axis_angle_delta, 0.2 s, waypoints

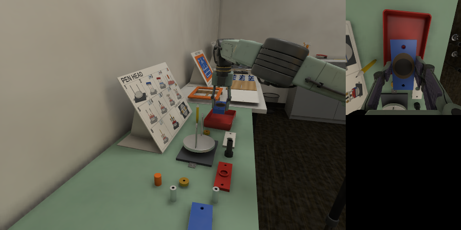R 627 -290 896, 0 0 -100, -97 26 0, 47. Camera 761 541 1186, 9 -92 -38, -100 -9 -2

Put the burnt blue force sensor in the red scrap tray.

position: -1.2 -2.7 -2.2; rotation: -0.17 0.00 0.98 0.5; gripper: 3.8
